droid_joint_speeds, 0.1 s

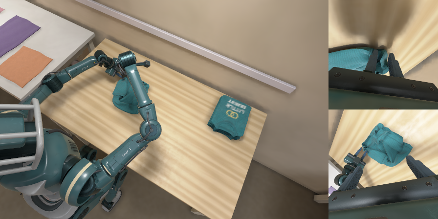R joints 99 23 -68 76 -92 99 87, 557 -87 1064, 23 20 -95, -52 -80 -29, 110. L joints 74 15 -64 46 -103 69 111, 682 94 833, 29 -38 -88, 95 0 31, 26. Torso joints 299. Base. Camera 109 -500 1844, 42 20 -89, 48 -88 3

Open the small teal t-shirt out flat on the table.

[0.00, 0.00, 0.00, 0.00, 0.00, 0.00, 0.00, 0.00, 0.03, 0.03, 0.01, 0.04, 0.01, 0.04, 0.02, 0.73, 0.000, 0.000, 0.000, 0.00]
